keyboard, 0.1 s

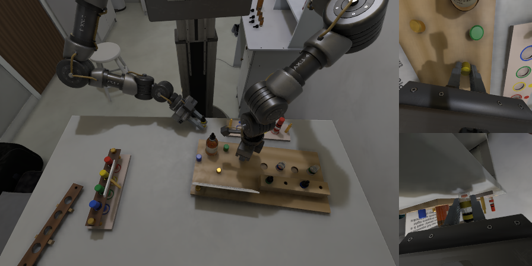R 4 641 458, 75 53 -40, 47 0 88, 23. L 156 631 308, 0 100 0, 47 0 88, 19. Base. Camera 666, -1 84 54, 100 1 0

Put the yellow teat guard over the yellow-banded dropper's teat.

R> x23 L> x19
